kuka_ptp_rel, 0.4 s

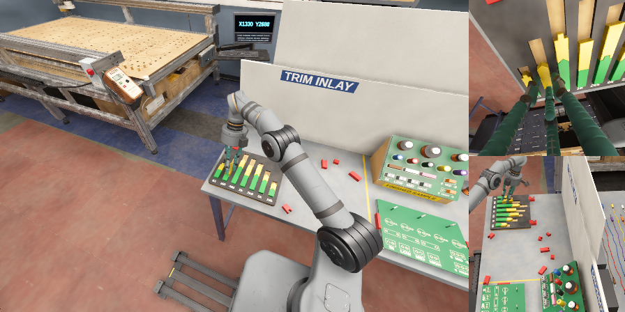R joints 6 -57 66 33 -23 114 164, 444 383 36, -33 1 -94, 44 -88 -16, 27. Torso joints 705. Base. Camera 12 196 680, 60 23 -77, 35 -94 0

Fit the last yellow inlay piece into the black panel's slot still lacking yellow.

PTP_REL {A1 0.57, A2 -0.73, A3 0.76, A4 -0.07, A5 0.56, A6 -1.01, A7 0.51}
GRIP(23.9)
